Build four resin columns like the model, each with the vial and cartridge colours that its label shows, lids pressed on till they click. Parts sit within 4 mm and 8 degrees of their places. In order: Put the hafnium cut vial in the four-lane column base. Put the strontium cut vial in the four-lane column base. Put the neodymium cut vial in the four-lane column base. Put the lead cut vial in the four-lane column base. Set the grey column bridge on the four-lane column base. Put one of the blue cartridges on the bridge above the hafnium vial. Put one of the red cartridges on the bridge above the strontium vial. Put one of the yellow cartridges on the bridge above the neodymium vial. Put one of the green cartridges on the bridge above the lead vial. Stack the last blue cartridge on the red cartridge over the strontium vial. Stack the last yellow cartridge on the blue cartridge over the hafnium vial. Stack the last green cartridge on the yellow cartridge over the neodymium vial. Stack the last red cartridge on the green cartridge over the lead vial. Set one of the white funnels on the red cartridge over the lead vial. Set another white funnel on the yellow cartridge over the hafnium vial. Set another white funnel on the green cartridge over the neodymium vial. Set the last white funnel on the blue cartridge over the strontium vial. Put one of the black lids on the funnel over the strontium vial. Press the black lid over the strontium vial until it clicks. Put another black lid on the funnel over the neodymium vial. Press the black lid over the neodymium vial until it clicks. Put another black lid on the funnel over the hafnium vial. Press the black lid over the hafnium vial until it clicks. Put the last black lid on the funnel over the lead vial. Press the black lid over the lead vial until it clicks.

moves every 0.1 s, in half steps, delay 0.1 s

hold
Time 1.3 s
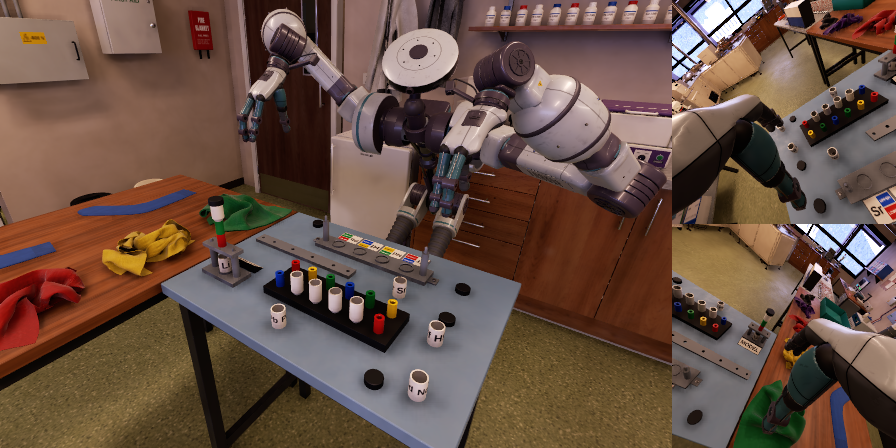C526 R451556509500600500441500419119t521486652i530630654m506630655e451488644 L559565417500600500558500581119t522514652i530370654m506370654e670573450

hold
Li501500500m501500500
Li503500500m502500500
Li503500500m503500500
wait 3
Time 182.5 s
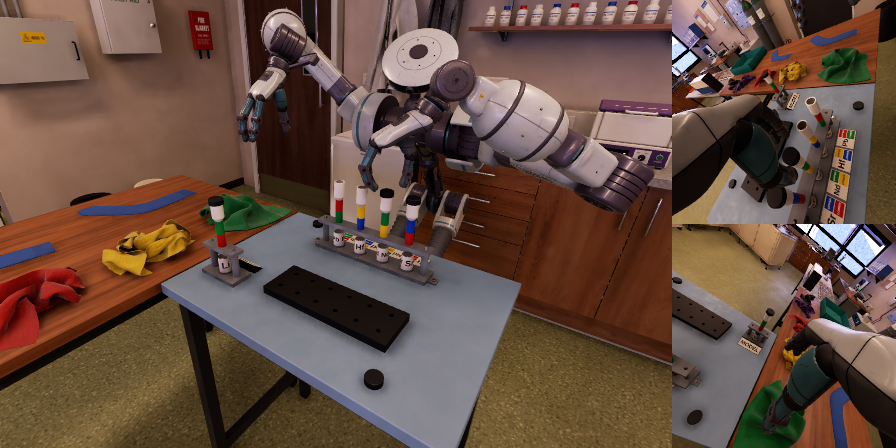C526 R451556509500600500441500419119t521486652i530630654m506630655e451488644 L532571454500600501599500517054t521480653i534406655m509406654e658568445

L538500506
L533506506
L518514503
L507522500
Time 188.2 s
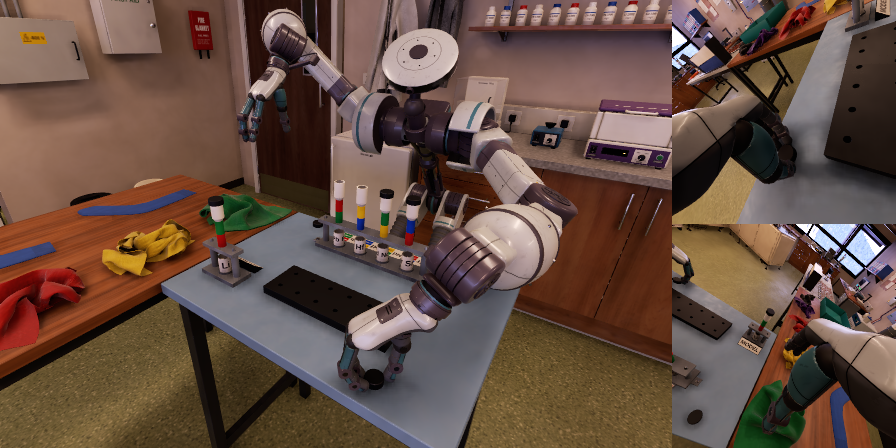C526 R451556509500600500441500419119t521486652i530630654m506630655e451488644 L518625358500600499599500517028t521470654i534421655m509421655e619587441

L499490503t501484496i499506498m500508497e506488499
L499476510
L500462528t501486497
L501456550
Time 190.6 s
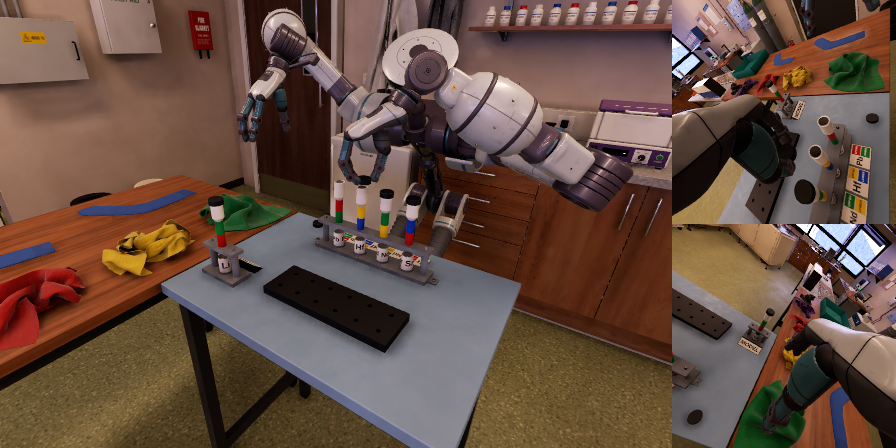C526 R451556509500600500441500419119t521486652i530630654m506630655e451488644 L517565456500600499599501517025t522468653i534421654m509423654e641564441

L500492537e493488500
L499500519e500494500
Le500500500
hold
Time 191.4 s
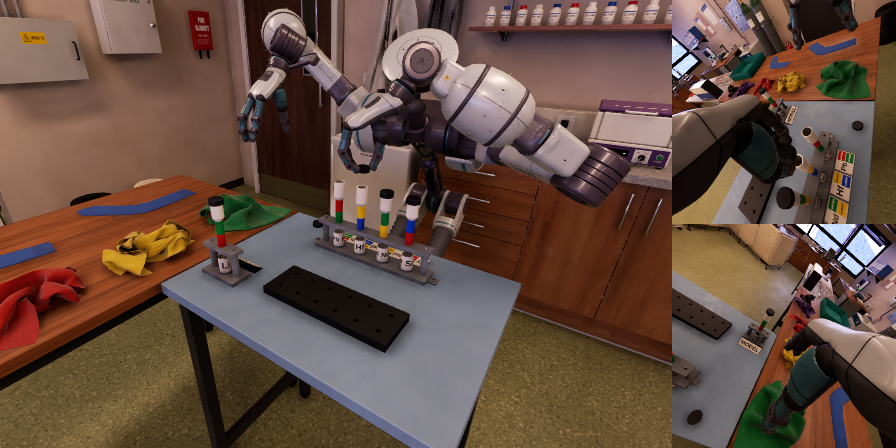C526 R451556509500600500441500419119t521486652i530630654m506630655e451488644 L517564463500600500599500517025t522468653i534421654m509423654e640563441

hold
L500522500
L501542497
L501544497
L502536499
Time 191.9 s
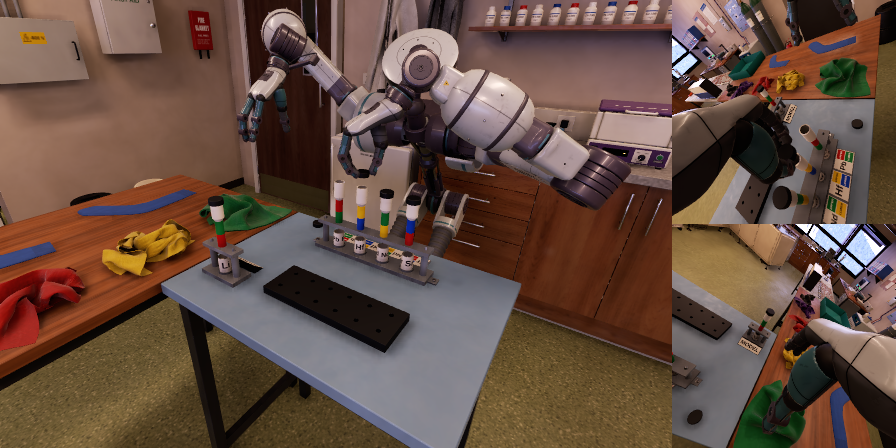C526 R451556509500600500441500419119t521486652i530630654m506630655e451488644 L517569463500600500599500517025t522468653i534421654m509423654e641565441

L500526500
L500520500
L500516500e510502501
L500512500
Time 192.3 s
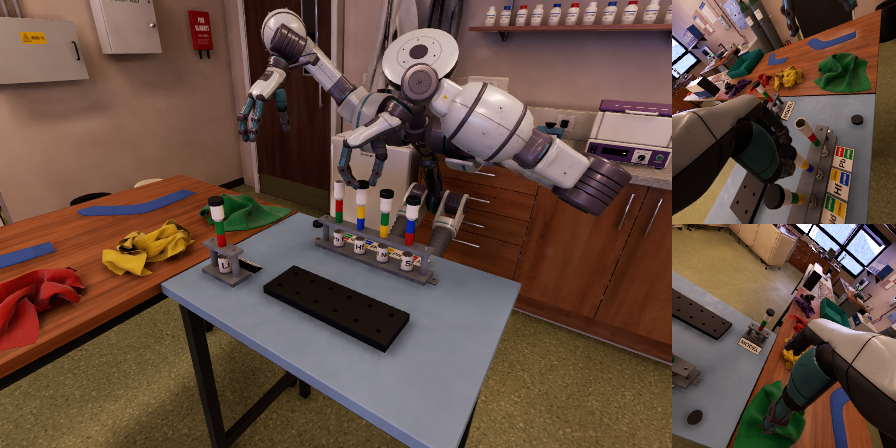C526 R451556509500600500441500419119t521486652i530630654m506630655e451488644 L517575463500600500599500517025t522468653i534421654m509423654e643569441

L500506500
hold
hold
L500500500t501493499i499503499m500503499
Lt500499500i500500501m500501500
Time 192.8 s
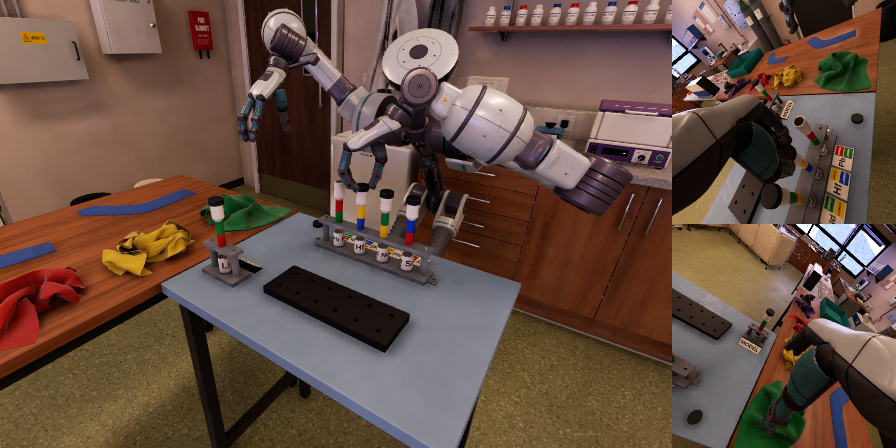C526 R451556509500600500441500419119t521486652i530630654m506630655e451488644 L517576463500600500599500517025t522468653i534421654m509423654e644569442

Lt500501500i500499500m500499500
L500500500
Lt500501500i500499500m500499500
Li500499500m500499500
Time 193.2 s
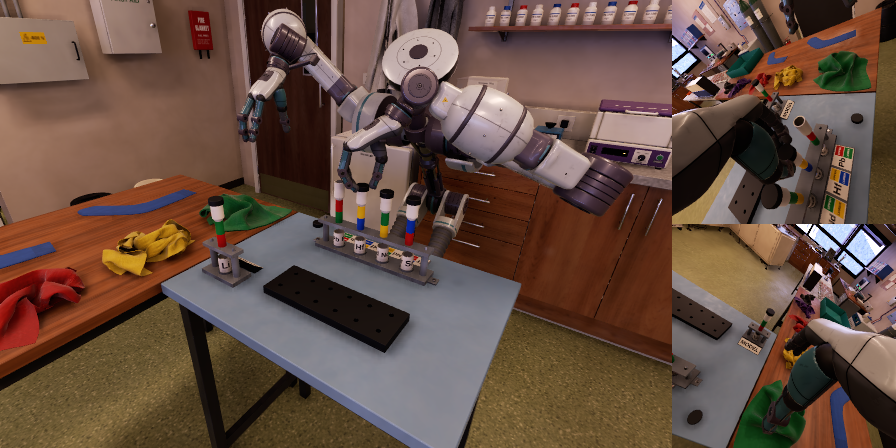C526 R451556509500600500441500419119t521486652i530630654m506630655e451488644 L517576463500600500599500517029t521470653i534420654m509421655e644569442

Lt500505500i500494500m500494500
L500498500t500509500i500491500m500487500
L500490500t500510500i500489500m500486500
L500480500t500505500i500492500
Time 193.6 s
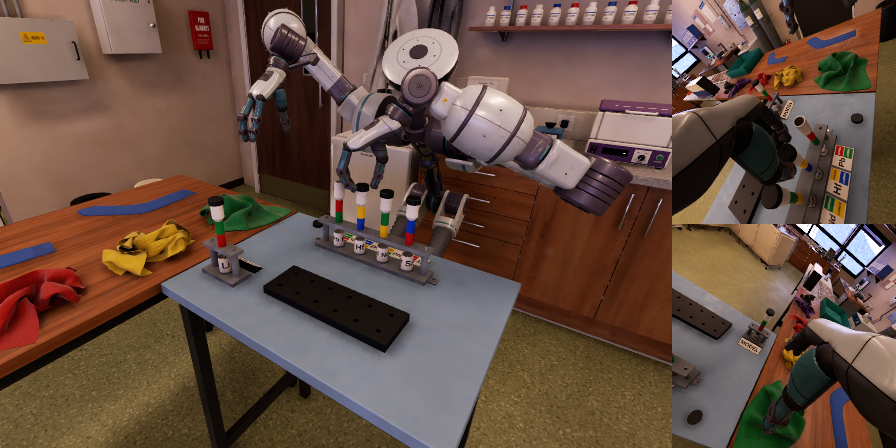C526 R451556509500600500441500419119t521486652i530630654m506630655e451488644 L517576463500600500599500517040t521474653i534414655m509415655e644568442

L503474501t500501500m500497500
L510472501t500499500
L524480505503500501500
L533490506
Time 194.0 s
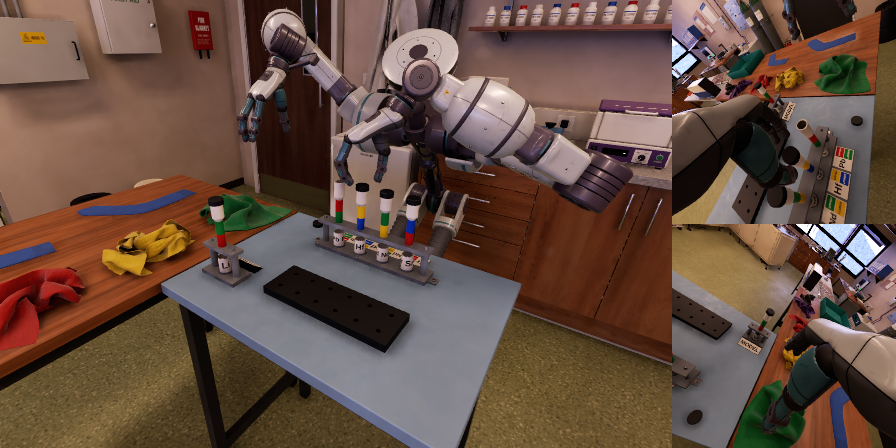C526 R451556509500600500441500419119t521486652i530630654m506630655e451488644 L518571463500600500599500517052t521479653i534406655m509406655e643566442

L536502507
L533508506
L520514502
L505520501
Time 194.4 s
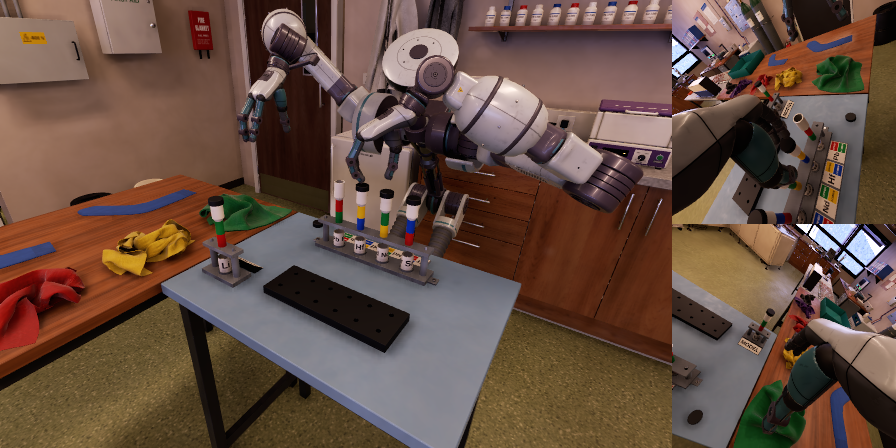C526 R451556509500600500441500419119t521486652i530630654m506630655e451488644 L525571465500600501599500517052t521479653i534406655m509406655e650567443

L500524500
L499526498
L499532498m500499500
L499536498e505506501
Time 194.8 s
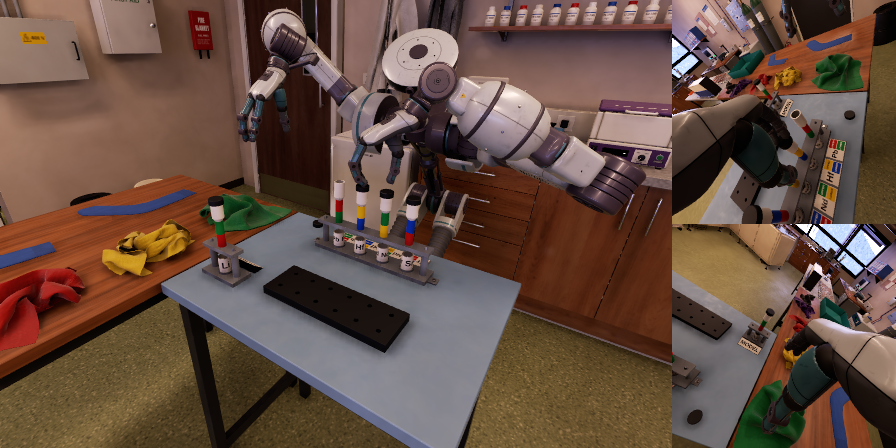C526 R451555509500600500441500419119t521486652i530630654m506630655e451488644 L526574465498600501599501517051t521479653i534407654m509407654e652569444

L501536497i499498501m500497501
L500536496i499497501
Lm500497502
Li500497501
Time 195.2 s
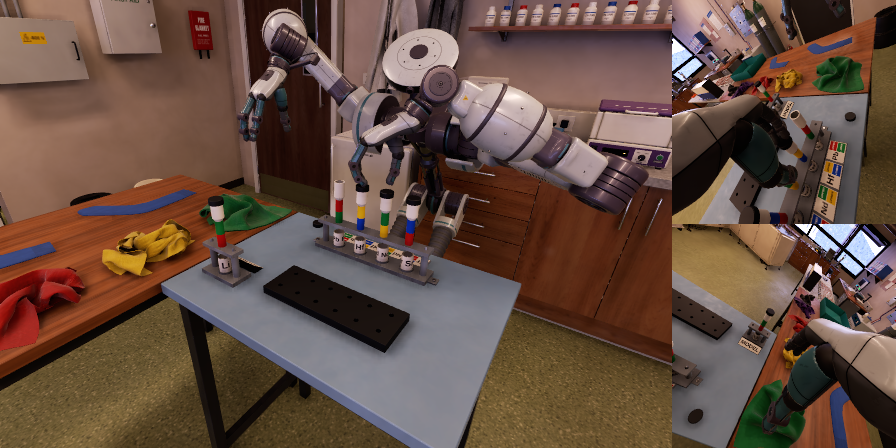C526 R452555509500600500441500419119t521486652i530630654m506630655e451488644 L525574465496600500599504517051t521479653i534407654m509407653e654569444

Lm501497503
L500532496
L500516496i500497502m501497503
L500498496m501497503
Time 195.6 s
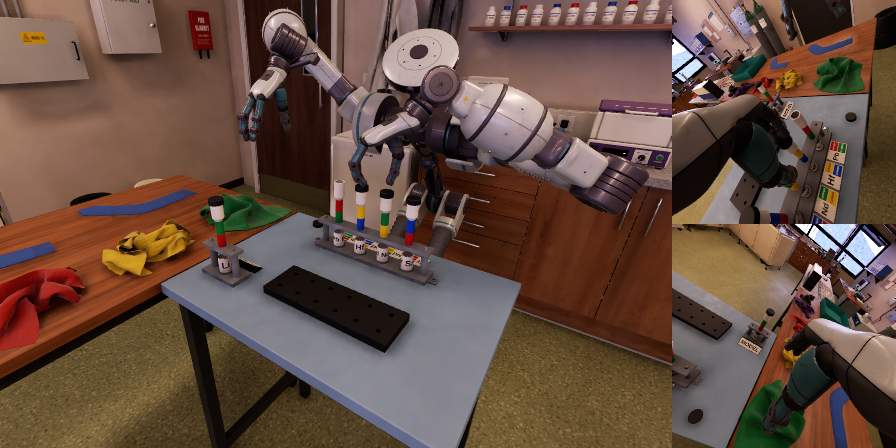C526 R452555509500600500441500419119t521486652i530630654m506630655e451488644 L526574465495600500598505517052t521479653i534406654m509406654e655569444

L496480500m501497502
L491466508
L476466527500504496500i500502499m500501499
L461480548499506498500m499502498
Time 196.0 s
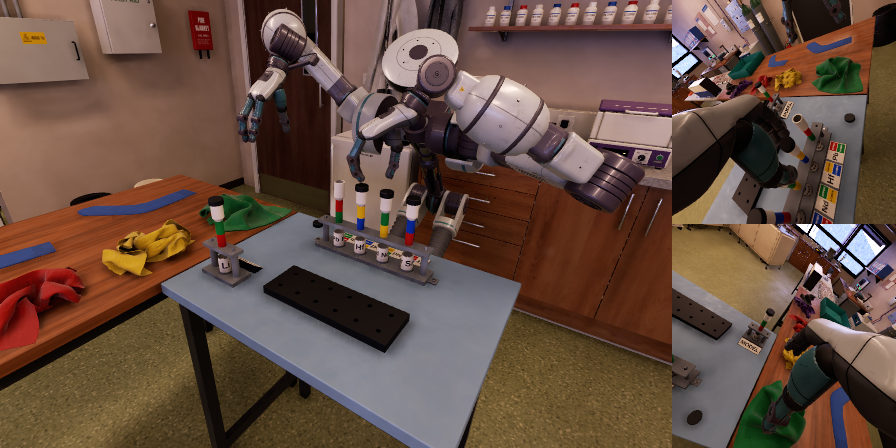C526 R451556509500600500441500419119t521486652i530630654m506630655e451488644 L524569466499600501599500516055t521479653i534404656m510403656e650567443

L445502561500506500500e436486488
L438522565500508500500e428492491
L438534568500508500500m500501500e426502492
L440542569500508500500e427510493
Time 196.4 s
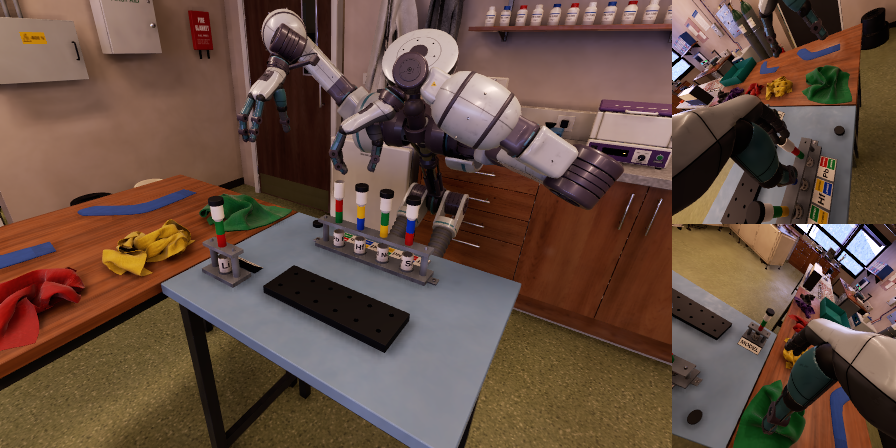C526 R451556509500600500441500419119t521486652i530630654m506630655e451488644 L512570479500600501599500511053t521479653i534406655m509405654e636564441

L443548565499508503500e435516496
L445554561499506503500
L448560558500506500500
L451566556500506500500
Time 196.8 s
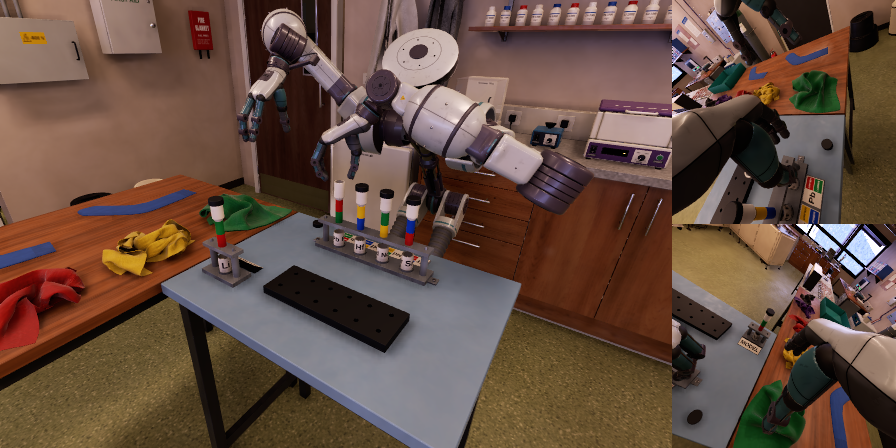C526 R451556509500600500441500419119t521486652i530630654m506630655e451488644 L500581493500600500600500506052t521479653i534406655m509406654e621567440

L454572552501506502500
L460576546501506502500e455540505
L467580539501506502500e465540506
L472582532e473546506
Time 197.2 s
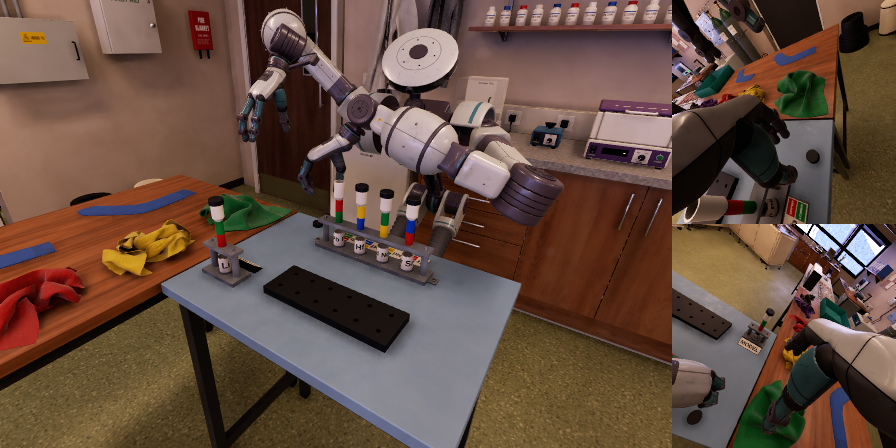C526 R451556509500600500441500419119t521486652i530630654m506630655e451488644 L490597504500600501600500501052t521479653i534406655m509406654e608574440

L479580524499502503500e482548505
L486574515e491544505
L493564508500502500500
L498550504
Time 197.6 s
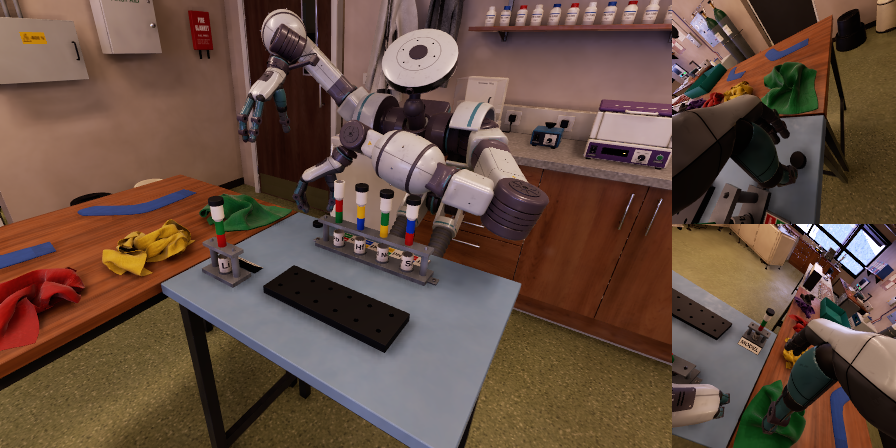C526 R451556509500600500441500419119t521486652i530630654m506630655e451488644 L486614509500600500600500500052t521479653i534406655m509406654e603584441

L499528503
L500510500
hold
L500500500
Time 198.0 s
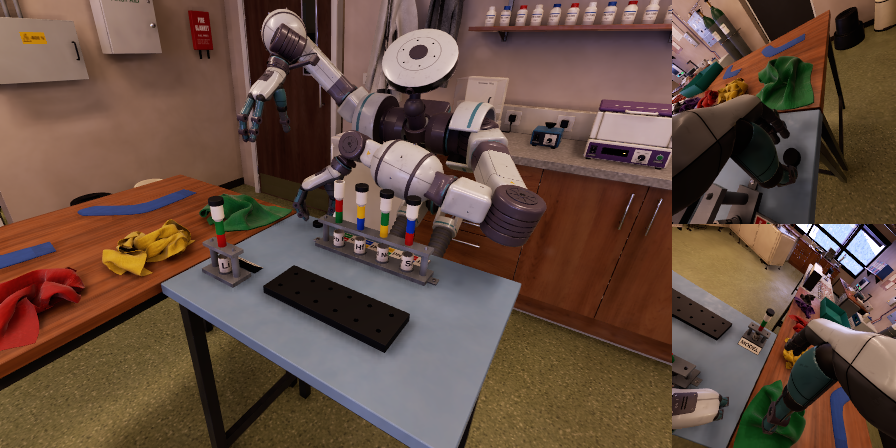C526 R451556509500600500441500419119t521486652i530630654m506630655e451488644 L486620509500600500600500499052t521479653i534406655m509406654e604588442

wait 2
L500518500t500496500i500504500m500503500
L502534499t500495500i500506500m500505500
L502532499t500495500i500506500m500505500
L500518500t500496500i500506500m500505500
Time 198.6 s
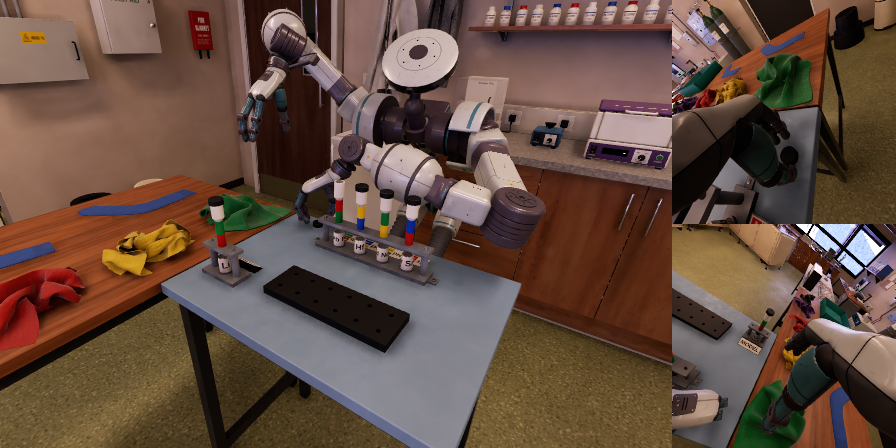C526 R451556509500600500441500419119t521486652i530630654m506630655e451488644 L486623509500600500600500499046t521476653i534409655m509409654e604591442

L500506500t500496500i500506500m500505500
Lt500496500i500506500m500505500
Lt500495500i500506500m500505500
Lt500494500i500506500m500505500
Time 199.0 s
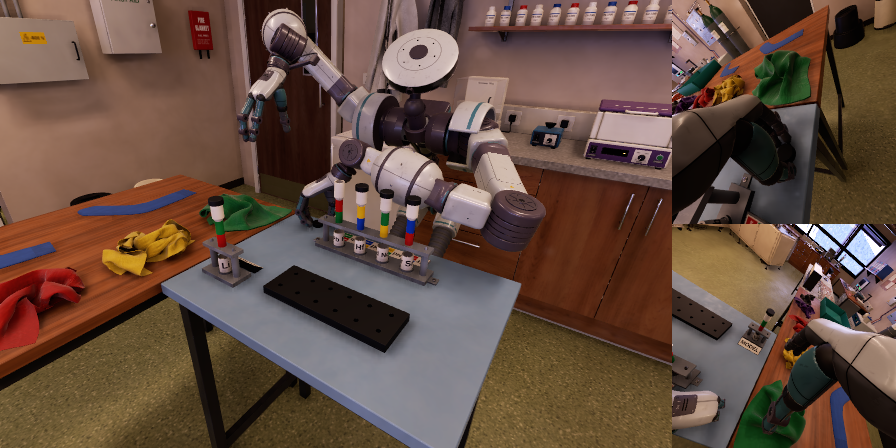C526 R451556509500600500441500419119t521486652i530630654m506630655e451488644 L486625509500600500600500499036t521473654i534417655m509415654e605592443

Lt500494500i500506500m500505500
Lt500493500i500506500m500505500
Lt500498499i500501499m500505500
Lt500494499i499503499m500501500
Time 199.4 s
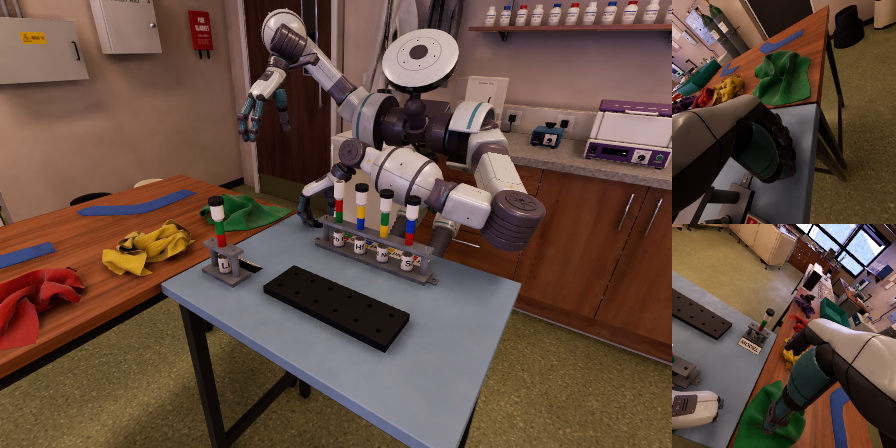C526 R451556509500600500441500419119t521486652i530630654m506630655e451488644 L486625509500600500600500499028t521470654i534422655m509421655e605592442

L499502498t501488497i499505498m500502498
L499486498t501483496i499507498m500504497
L499466498i499508498m500506497e500476496
L502444496501498502500e500462496
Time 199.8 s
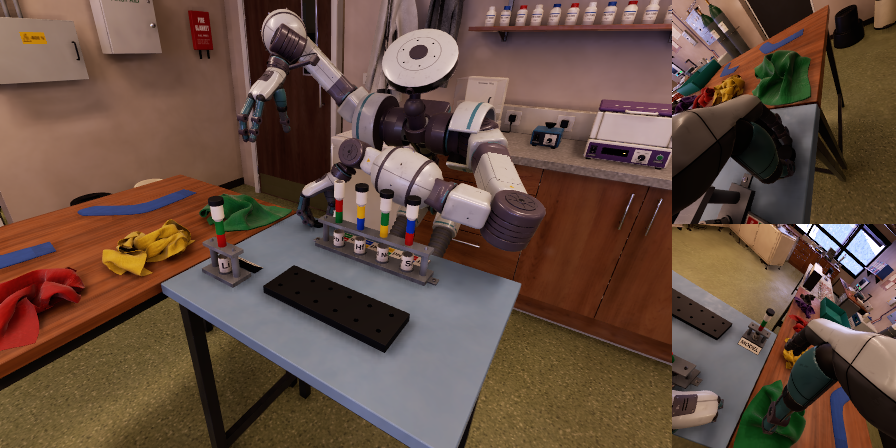C526 R451556509500600500441500419119t521486652i530630654m506630655e451488644 L486624509500600500600500499026t521468653i534423655m509421654e604592442

L507428492t502486497e501456495
L508414482500498500500e503450494
L510406473500496500500e508444493
L516404463500494500500e518444495
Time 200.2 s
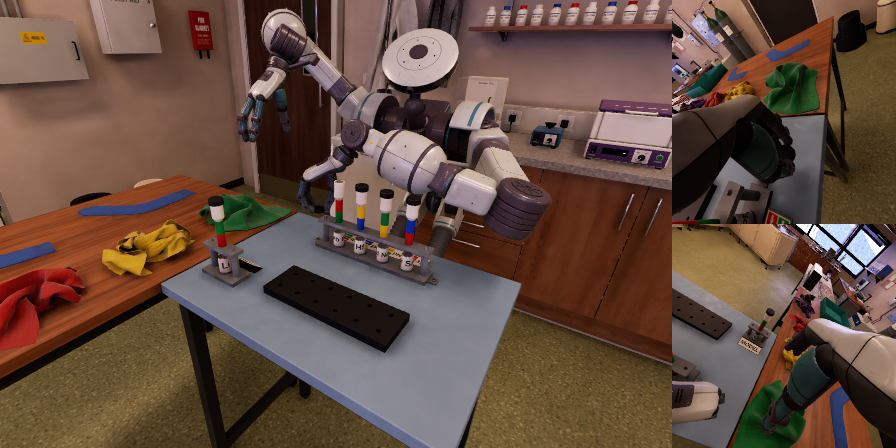C526 R451556509500600500441500419119t521486652i530630654m506630655e451488644 L487609507499600500600501500025t521468653i534423655m509421654e605582441

L519408457502494499500e523448496
L522412450501494497500
L526416444499492498500
L527420438500492500500
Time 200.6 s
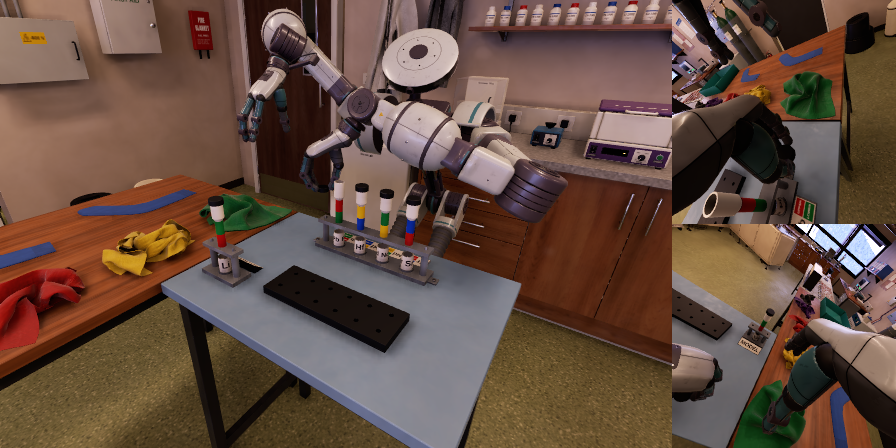C526 R451556509500600500441500419119t521486652i530630654m506630655e451488644 L491589498500600501600500505025t521468653i534423655m509421654e610571440

L528426436500492500500
L531434434499490498500e539462500
L529442435499490498500
L524454445500492500500
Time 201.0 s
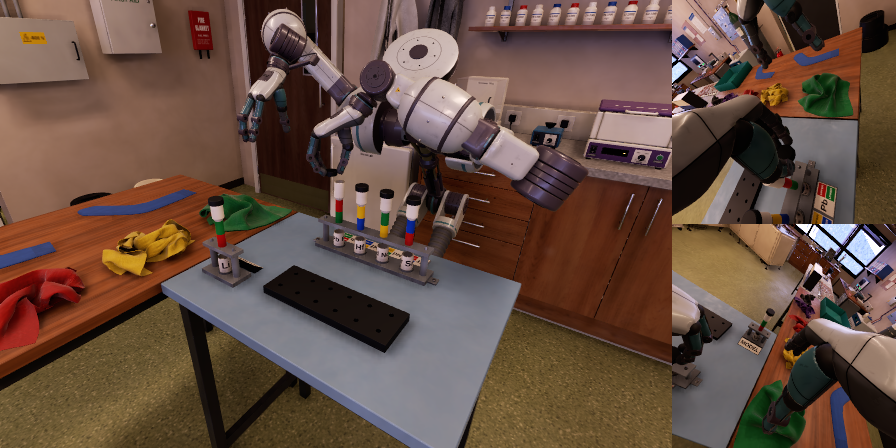C526 R451556509500600500441500419119t521486652i530630654m506630655e451488644 L497572484500600501599500512025t521468653i534423655m509421654e619563440

L519468457500494500500
L512480472
L505490485499498498500
hold
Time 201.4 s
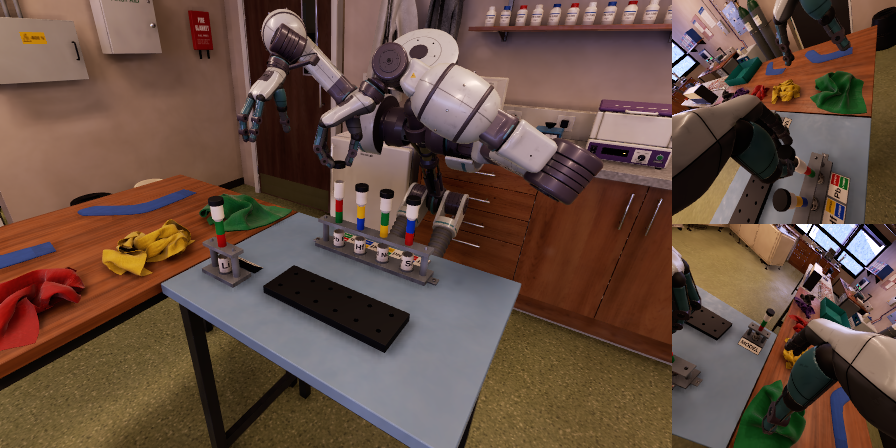C526 R451556509500600500441500419119t521486652i530630654m506630655e451488644 L502565474500600501599500516025t521468653i534423655m509421654e624560440

hold
L500500500
hold
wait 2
L500522500
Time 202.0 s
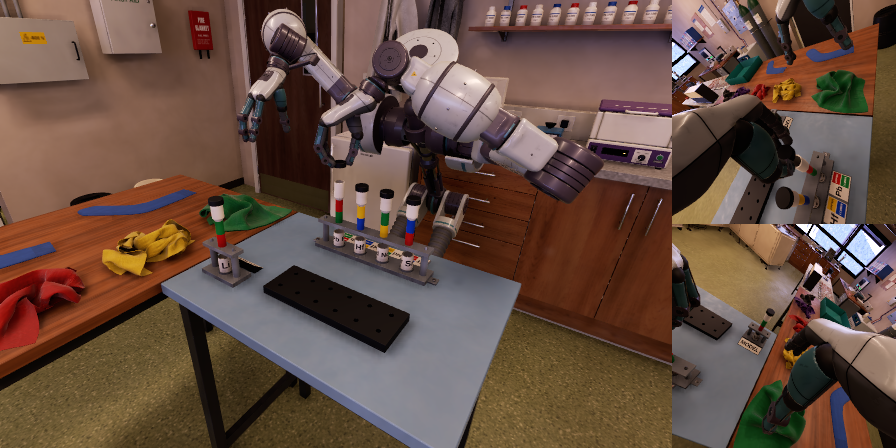C526 R451556509500600500441500419119t521486652i530630654m506630655e451488644 L502564474500600501599500516025t521468653i534423655m509421654e624560440

L501542497499500503500
L501546497
L502536499
L500526500
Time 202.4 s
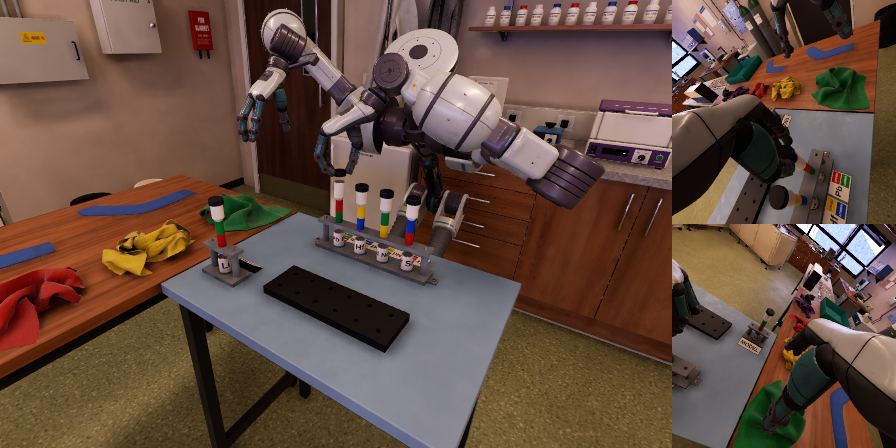C526 R451556509500600500441500419119t521486652i530630654m506630655e451488644 L502571473499600500599501517025t521468653i534423655m509421654e626564440

L498520501e509506499
L498516501
L500512500t503486497m499506498
L502508499
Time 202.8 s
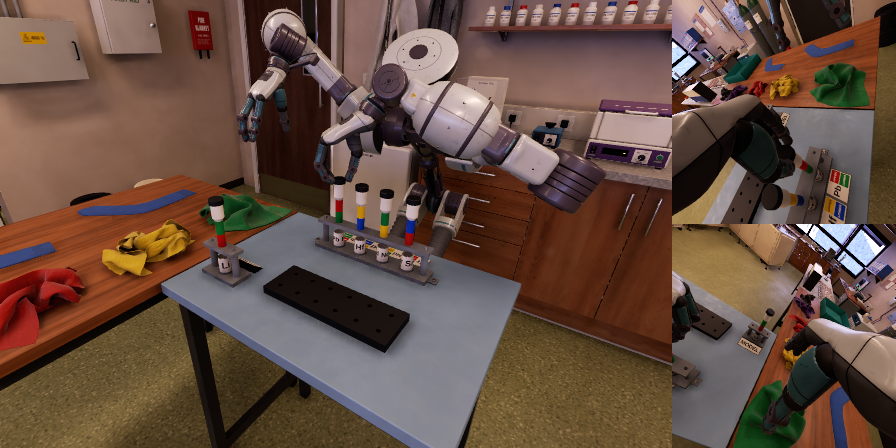C526 R451556509500600500441500419119t521486652i530630654m506630655e451488644 L502576473499600500599501516025t521468653i534423655m509421654e627566440

hold
hold
hold
L499502498t501493499i499504499m500503499
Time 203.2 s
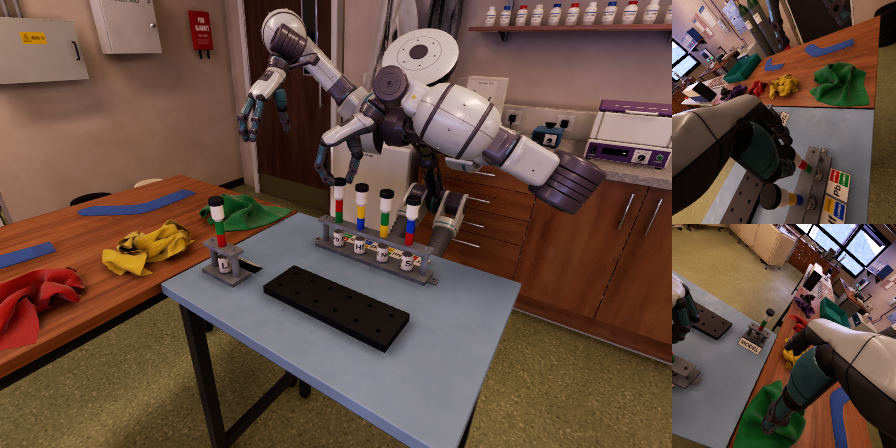C526 R451556509500600500441500419119t521486652i530630654m506630655e451488644 L502576473499600500599501516025t522468653i534423655m509421654e628567440

L499500498t499500500i500501500m500500501
Lt500501500i500499500m500499500
hold
Lt501500500i500499500m500499500
Lt500501500i500498500m500498500
Lt500504500i500494500m500494500
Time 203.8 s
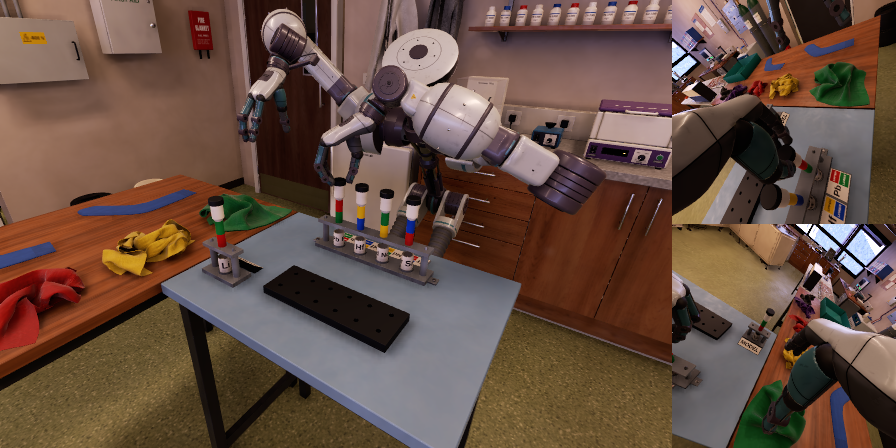C526 R451556509500600500441500419119t521486652i530630654m506630655e451488644 L502576473499600500599501516029t522470654i534421655m509420654e627567440

L500498500t500508500i499488500m500491500
L500490500t500509499i499487499m500489500
L501480502m500492500
L504474502t500502500m500495500
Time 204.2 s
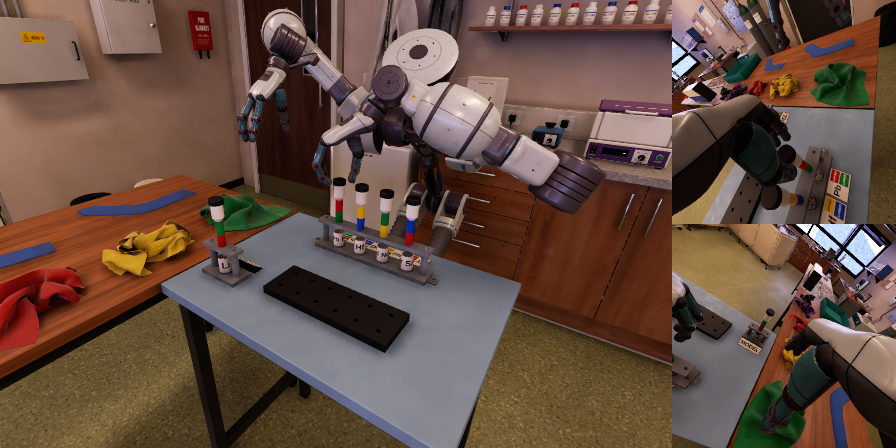C526 R451556509500600500441500419119t521486652i530630654m506630655e451488644 L502575473499600500599501517046t521477653i533410655m509411654e627566440

L510472501t500499500
L523482503
L535492505t500499500
L540500505
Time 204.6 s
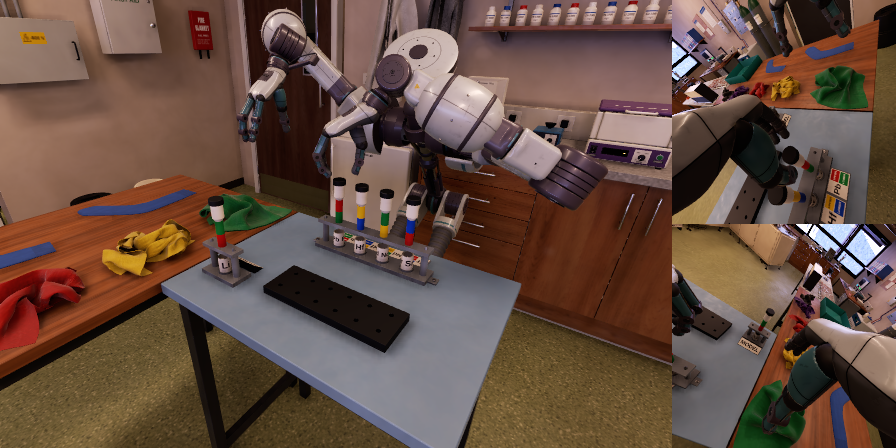C526 R451556509500600500441500419119t521486652i530630654m506630655e451488644 L504570474499600500599501516052t521479653i533406654m509406654e628564440

L534506503
L520516502
L505522501
L498524501
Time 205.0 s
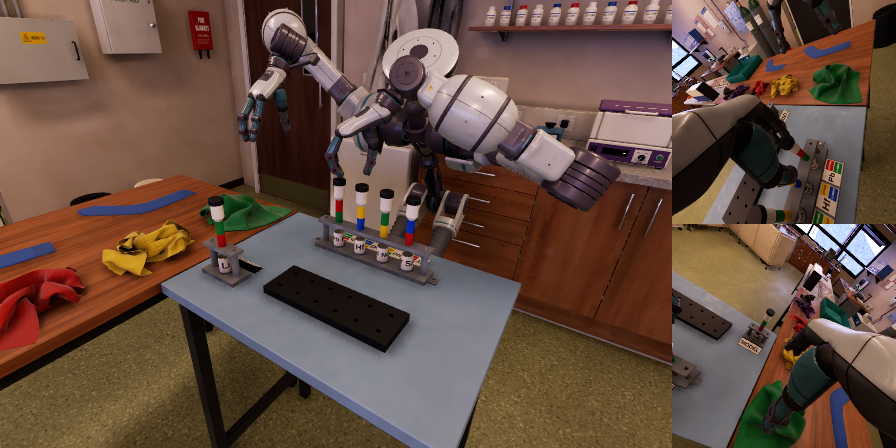C526 R451556509500600500441500419119t521486652i530630654m506630655e451488644 L512572475499600500599501517052t521478653i533406654m509406654e635565440

L497524499e505502501
L499532498e505504501
L501536497i501498501e503512501
L500536496
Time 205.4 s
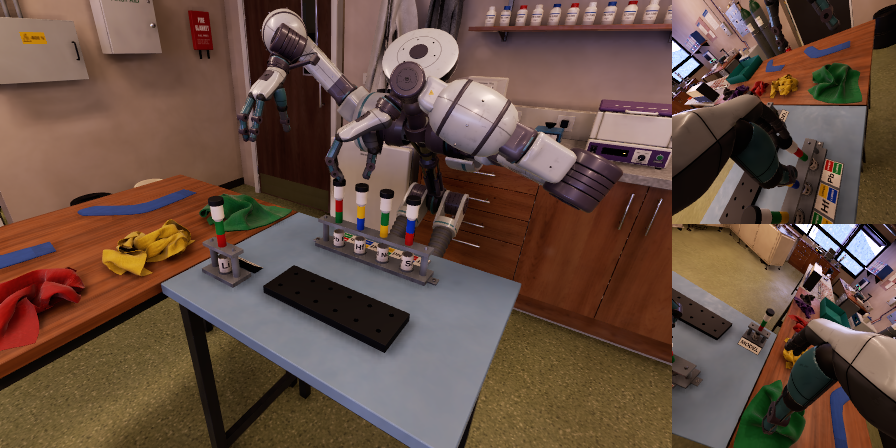C526 R452555509500600500441500419119t521486652i530630654m506630655e451488644 L511574475496600500599504516050t521478653i533408653m509408653e637567441

Li501497502m501497502
hold
Li500496502m500496502
Lm500497502
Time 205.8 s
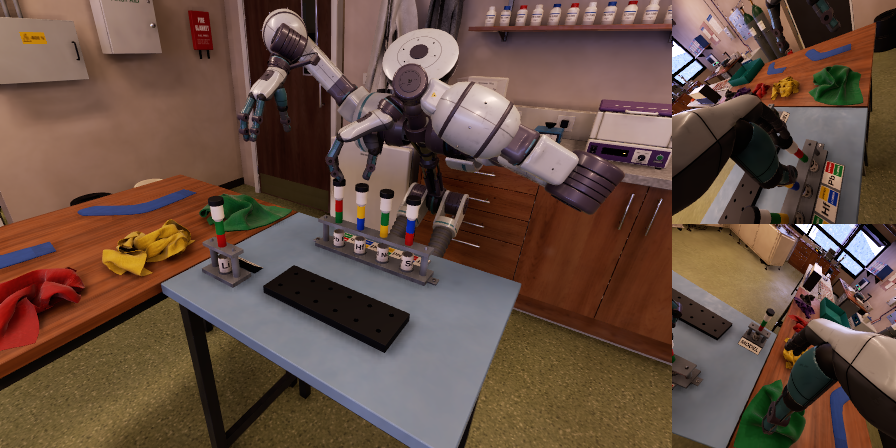C526 R452555509500600500441500419119t521486652i530630654m506630655e451488644 L511574475494600500598505516051t521478653i534407654m509407653e638567441

hold
Lm500498502
L498532497
L500518496m500498503
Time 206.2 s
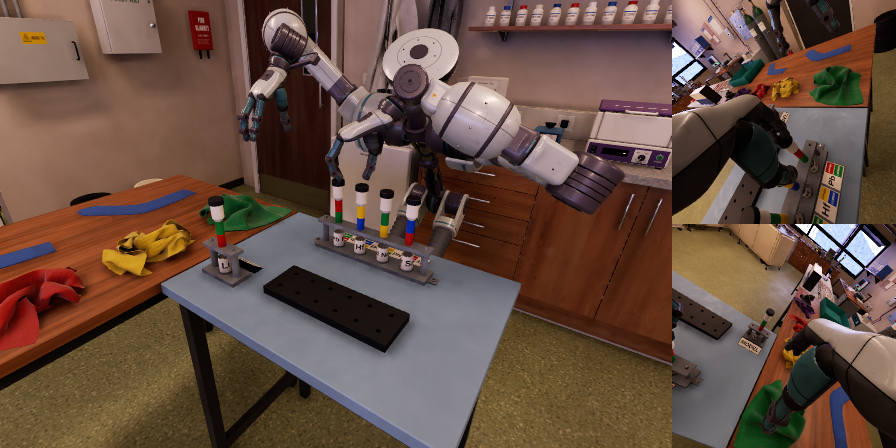C526 R452555509500600500441500419119t521486652i530630654m506630655e451488644 L511574475494600500598506516053t521478653i534406655m509405654e638568441

L498498497m500499503
L496474498
L500450500i500501500m500499501
L513434511i500502499m500501498
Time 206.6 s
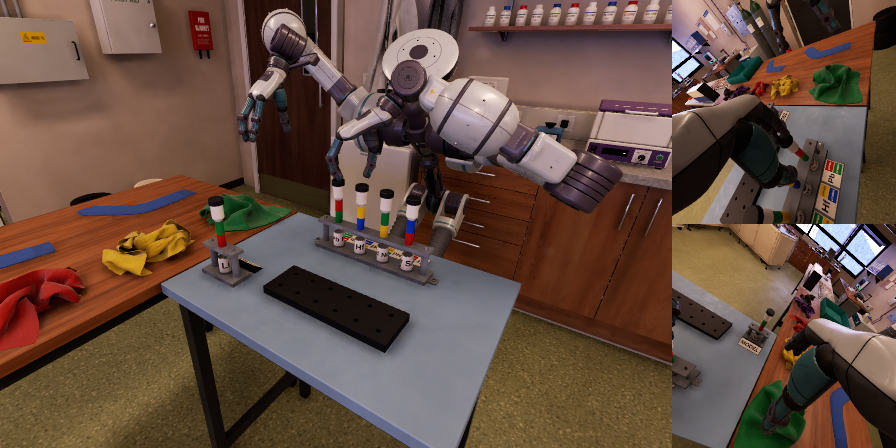C526 R451556508500600500441500419119t521486652i530630654m506630655e451488644 L511572474497600500599502516054t521478653i534404656m509404657e636566440

L529434523m500502498
L546444531e522462506
L559456538
L560470537
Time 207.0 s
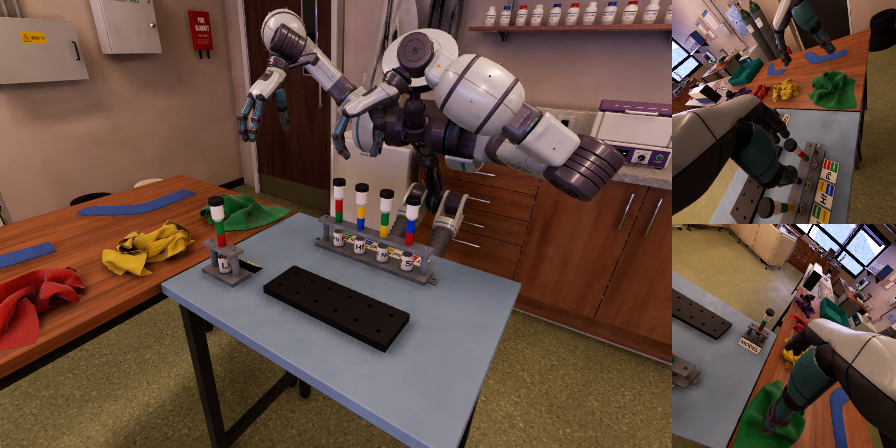C526 R451556509500600500441500419119t521486652i530630654m506630655e451488644 L517558479499600500599501516052t521478653i534406655m509405655e636558441

L552484535
L534494524
L519500512501500497500
L506500503
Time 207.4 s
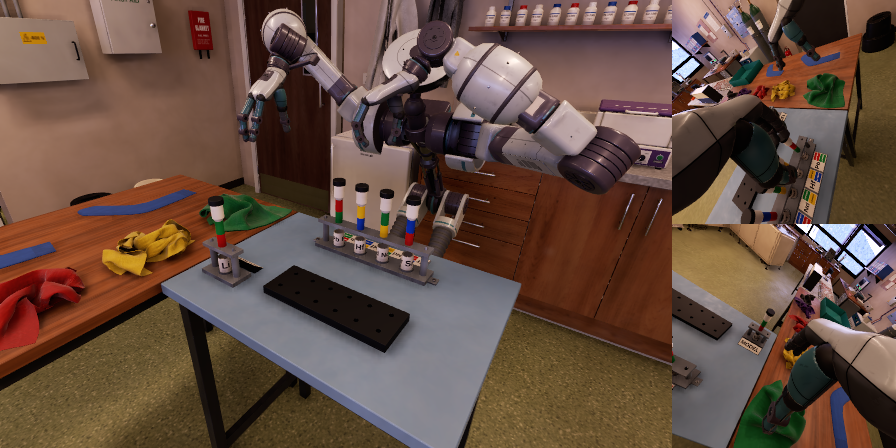C526 R451556509500600500441500419119t521486652i530630654m506630655e451488644 L528554486499600500599501516052t521478653i534406655m509406655e643555442

hold
hold
hold
hold
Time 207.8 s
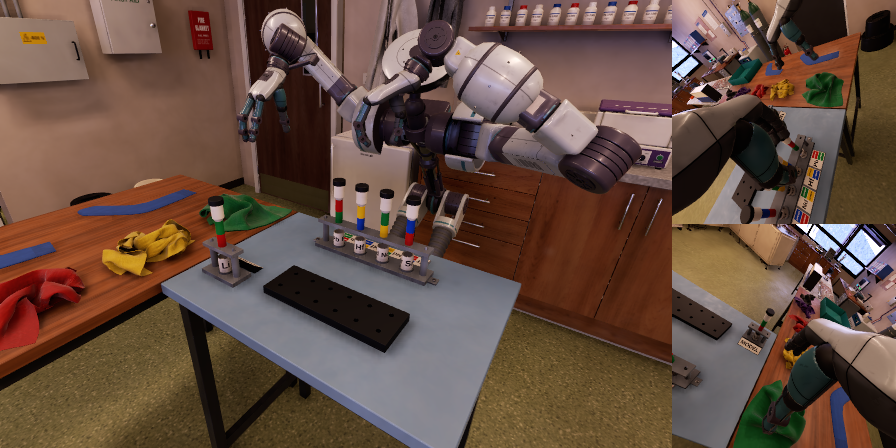C526 R451556509500600500441500419119t521486652i530630654m506630655e451488644 L529554486500600500599500517052t521478653i534406655m509406655e644555443

hold
hold
hold
hold
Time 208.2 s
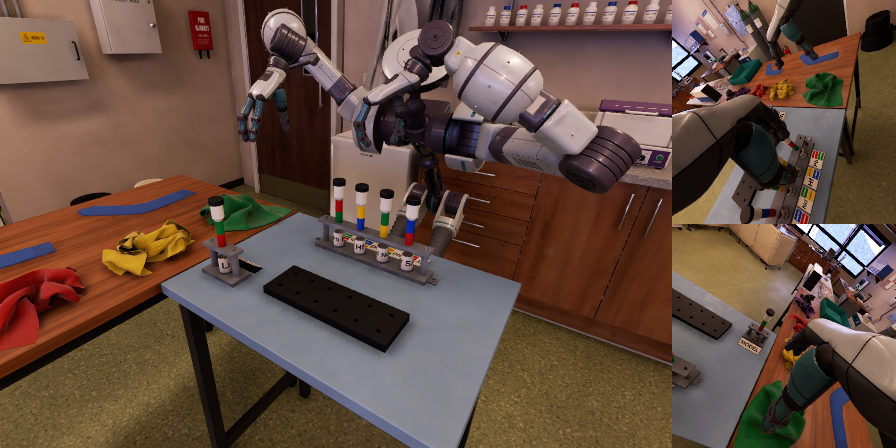C526 R451556509500600500441500419119t521486652i530630654m506630655e451488644 L529554486500600500599500517052t521478653i534406655m509406655e644555443

hold
hold
hold
hold
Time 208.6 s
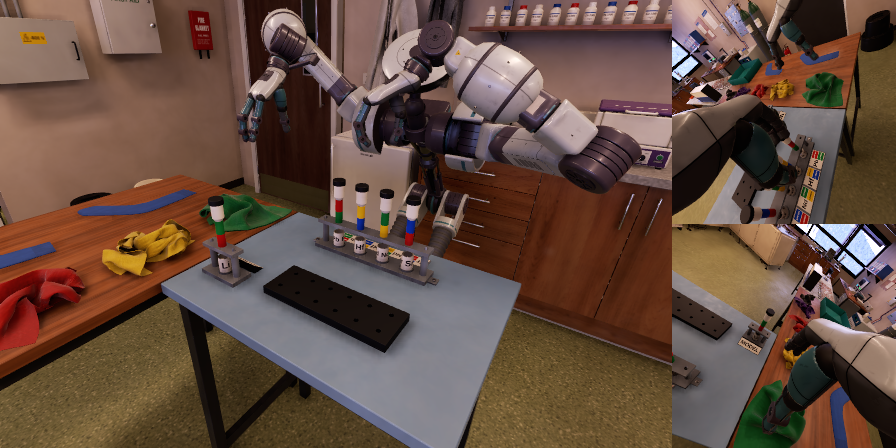C526 R451556509500600500441500419119t521486652i530630654m506630655e451488644 L529554486500600500599500517052t521478653i534406655m509406655e644555443

done
